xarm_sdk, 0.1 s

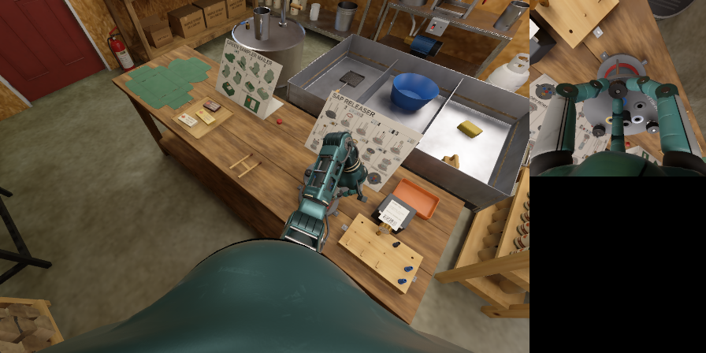R 488 -256 204, 0 1 -100, 30 95 1, 30, tips 0 -23 152, 21 12 152, -20 12 152. Base. Head 1 57. Camera 100 2 900, 54 1 -84, 3 -100 0
arm.set_servo_cartesian([487.6, -256.4, 203.6, 179.7, -0.3, 162.6])
arm.set_gripper_position(174)
arm.move_thumb(0.0, -23.4, 151.7)
arm.move_index(20.5, 11.8, 151.7)
arm.move_middle(-20.0, 11.5, 151.8)
base.move(0.0, 0.0, 0.0)
head.move(1.5, 57.3)

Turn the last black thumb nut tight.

arm.set_servo_cartesian([486.6, -256.6, 203.5, 180.1, -0.3, 188.1])
arm.set_gripper_position(187)
arm.move_thumb(0.0, -23.9, 152.0)
arm.move_index(20.9, 12.5, 151.1)
arm.move_middle(-22.0, 12.5, 151.8)
base.move(-0.1, 0.0, 0.0)
